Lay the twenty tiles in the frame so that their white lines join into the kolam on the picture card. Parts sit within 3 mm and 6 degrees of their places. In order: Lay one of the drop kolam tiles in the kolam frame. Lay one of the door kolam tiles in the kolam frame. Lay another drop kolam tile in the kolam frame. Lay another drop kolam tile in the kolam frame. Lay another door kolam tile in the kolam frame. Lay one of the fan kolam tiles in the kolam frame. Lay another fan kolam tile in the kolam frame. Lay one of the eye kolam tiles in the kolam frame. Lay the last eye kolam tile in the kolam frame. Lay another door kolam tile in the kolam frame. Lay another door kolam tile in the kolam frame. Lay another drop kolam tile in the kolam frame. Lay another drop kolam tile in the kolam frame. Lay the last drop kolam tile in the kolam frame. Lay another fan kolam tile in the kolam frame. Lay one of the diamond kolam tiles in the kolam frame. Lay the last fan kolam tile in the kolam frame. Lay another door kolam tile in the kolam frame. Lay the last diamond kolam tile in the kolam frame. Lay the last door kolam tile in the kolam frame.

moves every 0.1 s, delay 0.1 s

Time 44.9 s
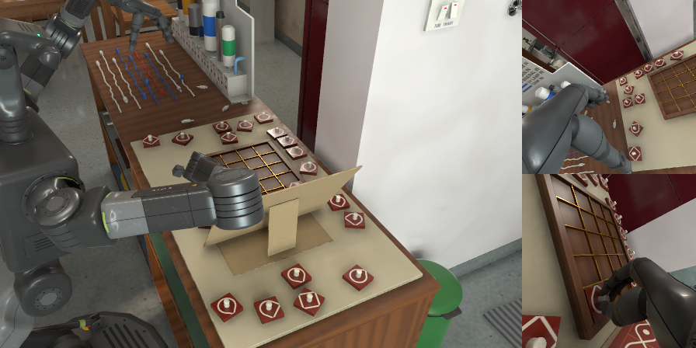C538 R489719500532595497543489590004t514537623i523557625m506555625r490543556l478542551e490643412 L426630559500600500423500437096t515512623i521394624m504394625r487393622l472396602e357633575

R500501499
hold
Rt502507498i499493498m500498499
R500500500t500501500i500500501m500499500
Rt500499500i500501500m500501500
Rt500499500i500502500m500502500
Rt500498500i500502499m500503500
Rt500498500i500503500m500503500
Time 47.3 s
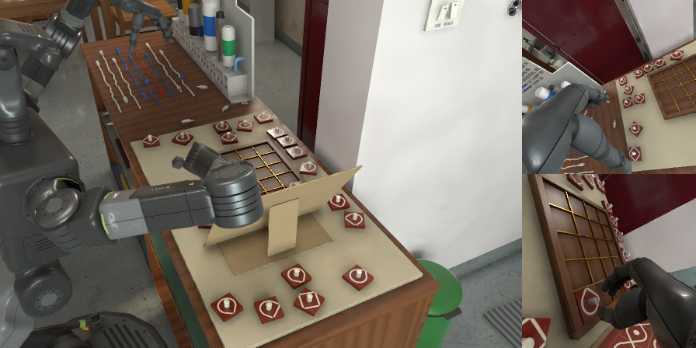C538 R489713500531595496543490590023t514528625i523565626m507566626r490541566l478539560e490640410 L426630559500600500423500437096t515512623i521394624m504394625r487393622l472396602e357633575

R509484493499507501500e497489495
R515478489498509501500e495484493
R520471485497511501500
R524465481497512502500
R528459477497512502500
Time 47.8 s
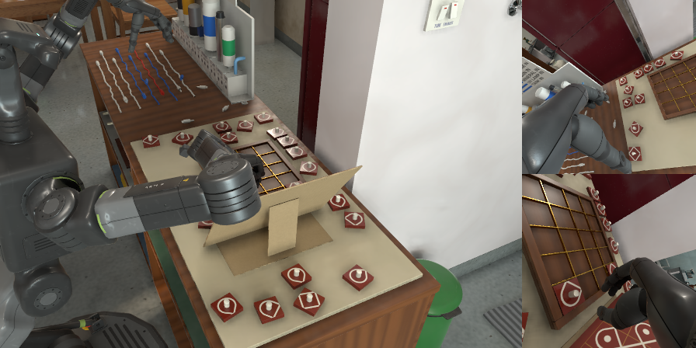C538 R496704495529595489554493584023t514528625i523565626m507566626r490541566l478539560e488635407 L426630559500600500423500437096t515512623i521394624m504394625r487393622l472396602e356633575

R531455475497512502500
R532455473497512501500
R532454473497513501500e491487482
R532455472497513502500e490485485
R533455472497513502500
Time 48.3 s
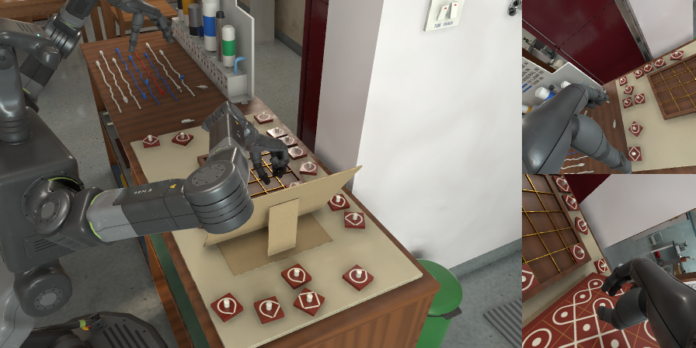C538 R511683483522595480570498571023t514528625i523565626m507566626r490541566l478539560e484629397 L426630559500600500423500437096t515512623i521394624m504394625r487393622l472396602e357633575

R533457471496512502500
R534459468497511501500
R535461466498509501500
R536467464501505500500e494500483
R538477461504499499500e495509475
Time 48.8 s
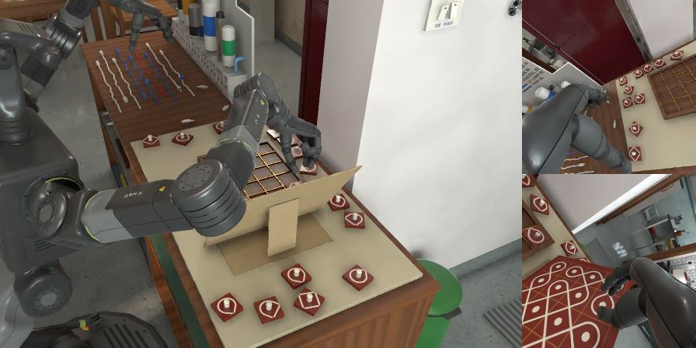C538 R527664468515595473582503557023t514528625i523565626m507566626r490541566l478539560e481625391 L426630559500600500423500437096t515512623i521394624m504394625r487393622l472396602e357633575

R540492459507494499500e495520466
R538512460509491500500e497530465
R534530466510492501500e497533469
R530543472510493502500e498533475
R525549478511494503500e498530480
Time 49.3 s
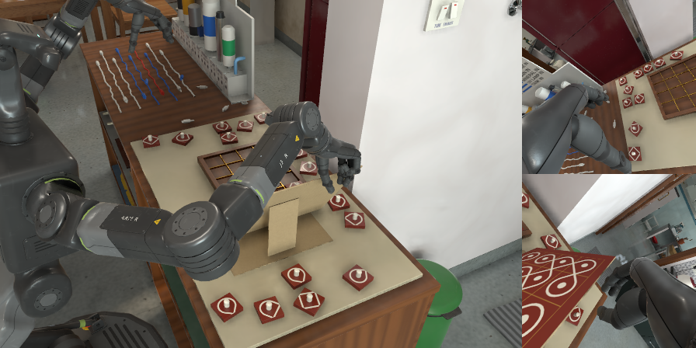C538 R546668451516598487576496565023t514528625i523565626m507566626r490541566l478539560e479634377 L426630559500600500423500437096t515512623i521394624m504394625r487393622l472396602e357633575

R522553482511495504500
R519554484511497505500
R518554485510500506500
R517554485507503506500
R516549487503507506500
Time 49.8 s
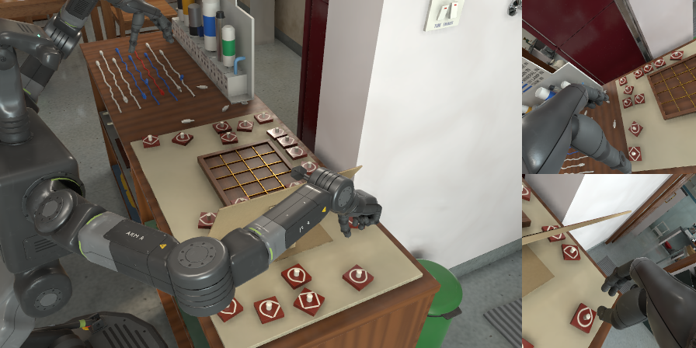C538 R556694443507600504573492568023t514528625i523565626m507566626r490541566l478539560e479647370 L426630559500600500423500437096t515512623i521394624m504394625r487393622l472396602e357633575

R513542489499509505500e508505511
R510533491497509504500e507501512
R506525493496508503500
R504517494496506502500
R501509497
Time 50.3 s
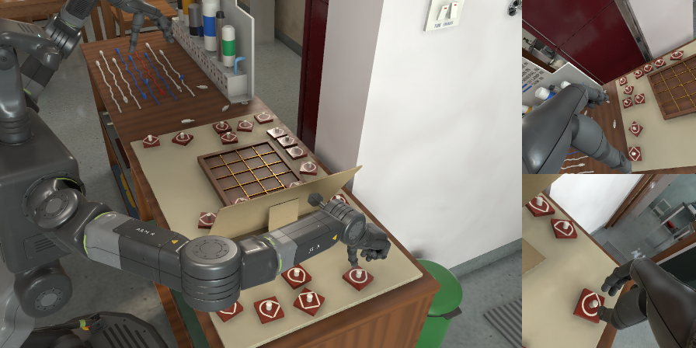C538 R562712438500600502582499558023t514528625i523565626m507566626r490541566l478539560e482650375 L426630559500600500423500437096t515512623i521394624m504394625r487393622l472396602e357633575

R500503499
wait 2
R499498500
hold
R499503501
R499508501t501502500i500499500m500498500
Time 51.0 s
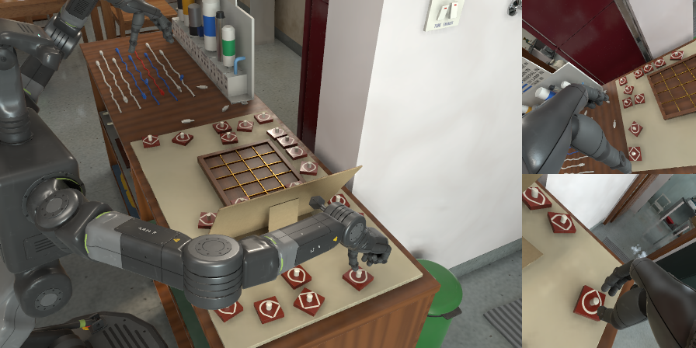C538 R562714438500600500582500557023t514528625i523565626m507566626r490541566l478539560e482651376 L426630559500600500423500437096t515512623i521394624m504394625r487393622l472396602e357633575

R499513502
R499514502t500503500i500497500m500498500
R499513502t500504499i500497499m500498499
R499509500t500508498i500495499m500496499r500500498l501500499
R499505500t500504500i500496500m500496500r500499500l501500500
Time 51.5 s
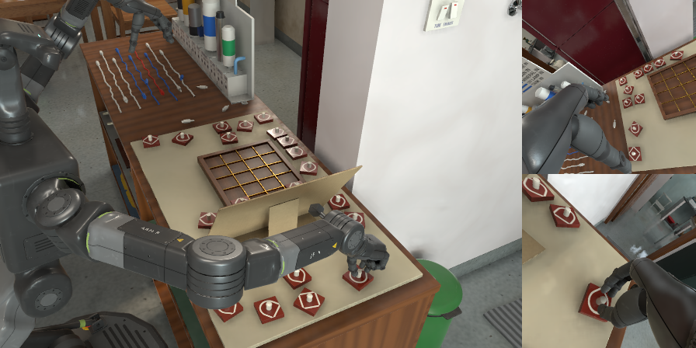C538 R563721438500600500582500557015t515532624i523562625m507563625r490541566l478539560e483652377 L426630559500600500423500437096t515512623i521394624m504394625r487393622l472396602e357633575

R499503500t500503500i500496500m500496500
R498502500t500502501i500496500m500496500r500500501
R498502500t500498500i500501500m500495500
Rm500495500
R499500500t501506498i500497499m500499499r500500499
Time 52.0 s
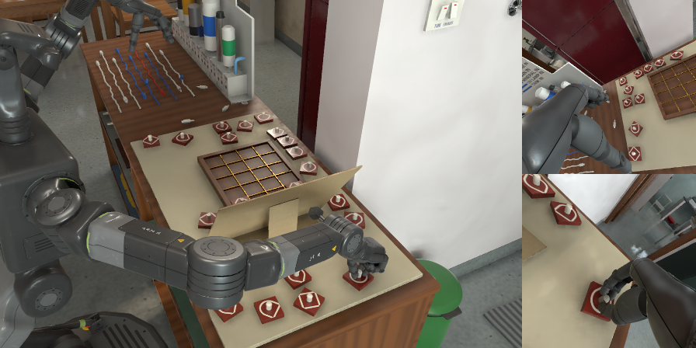C538 R562723438500600500582500557009t515534625i523559626m507557626r490540566l479539560e483653378 L426630559500600500423500437096t515512623i521394624m504394625r487393622l472396602e357633575

Rt501513497i499493498m499498498r500500497l500500498
Rt501509498i499494499m499500499l500500497
Rt501507498i499494498m500499499r500500497
Rt501508498i499492498m500498499r500500497l501500497
Rt502510497i499491497m500497499r500500497
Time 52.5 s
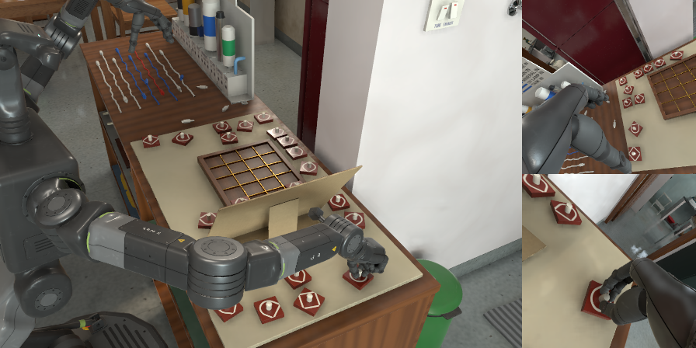C538 R563723438500600500582500557005t515537624i524559626m506555624r490540563l479539557e484653378 L426630559500600500423500437096t515512623i521394624m504394625r487393622l472396602e357633575

Rr500500497l501501498
Rt502512496i498491497m500497499r500500497l500500498
Ri498490497l500500498
Rr500501497l500500498
hold
hold
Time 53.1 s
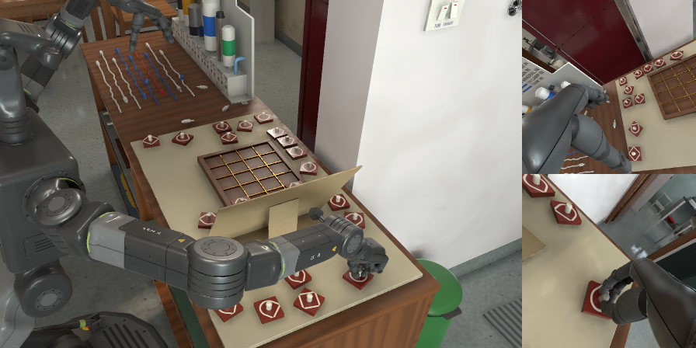C538 R563723438500600500582500557003t514538624i525558626m506553624r491540558l479539553e484653378 L426630559500600500423500437096t515512623i521394624m504394625r487393622l472396602e357633575

R498495500499500500500t503512496i497490496r499501499l500501499
R498492501498498501500
R499486501496496501500
R499480502495494502500m500499500r500501499l500501499
R499472502494492503500
